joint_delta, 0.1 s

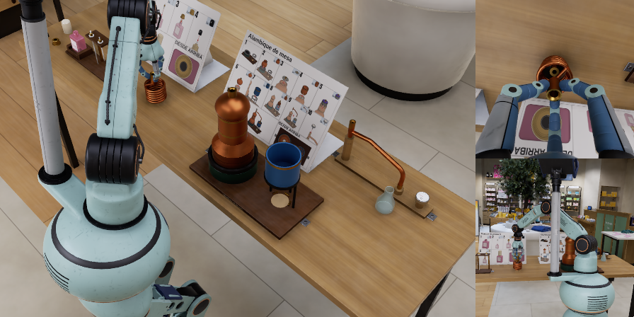R joints -45 44 78 -8 52 -22, 402 424 101, -1 0 -100, 32 95 0, 18, tips 0 -18 145, 14 8 145, -15 8 145. Torso joints 245. Base. Camera -460 -861 1307, 48 48 -73, 71 -71 0

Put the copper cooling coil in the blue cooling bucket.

R504478517501504526485t500510496i489494494m512493493
